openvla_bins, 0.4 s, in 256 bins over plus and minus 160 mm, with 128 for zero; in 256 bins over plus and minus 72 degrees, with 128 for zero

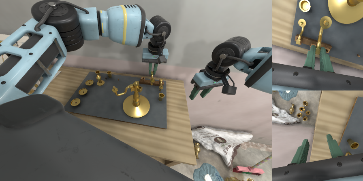R 274 22 458, 0 65 76, -97 17 -15, 45. L 85 -99 545, 1 62 78, -100 -6 5, 12. Base. Head 26 50. Camera 492, 0 -65 -76

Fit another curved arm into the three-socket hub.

128 128 128 128 128 128 104 104 133 53 127 102 96 0 128 128 128 128 128
